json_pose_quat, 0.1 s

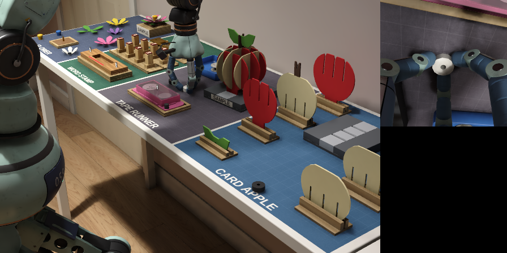R 330 298 16, -1 -1 -100, -29 96 -1, 22, tips 0 -19 147, 17 10 147, -16 10 147. Base. Camera 418 -1131 613, -5 89 -45, 100 4 -4
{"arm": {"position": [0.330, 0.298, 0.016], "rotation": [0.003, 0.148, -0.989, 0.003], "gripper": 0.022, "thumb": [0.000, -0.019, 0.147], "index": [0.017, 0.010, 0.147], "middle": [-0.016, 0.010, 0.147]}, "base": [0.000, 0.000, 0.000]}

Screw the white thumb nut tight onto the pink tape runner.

{"arm": {"gripper": 0.004, "thumb": [0.000, -0.005, 0.140], "index": [-0.002, 0.000, 0.136], "middle": [0.002, -0.001, 0.136]}}
